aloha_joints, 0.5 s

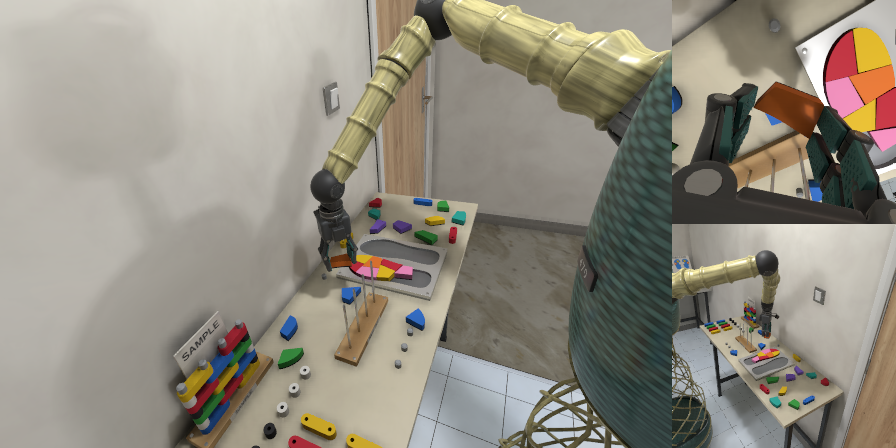R joints 118 43 29 111 -82 -46 106, 666 -310 129, -1 -1 -100, -80 -60 1, 62. Torso joints 793. Base. Camera 353 395 730, 34 -78 -53, -94 -33 -12
[2.056, 0.747, 0.499, 1.932, -1.428, -0.797, 1.854, 0.55, 0.793, 0.000, 0.000, 0.000]

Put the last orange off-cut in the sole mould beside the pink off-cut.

[2.151, 0.882, 0.326, 2.165, -1.680, -0.753, 2.385, 0.54, 0.794, 0.000, 0.000, 0.000]
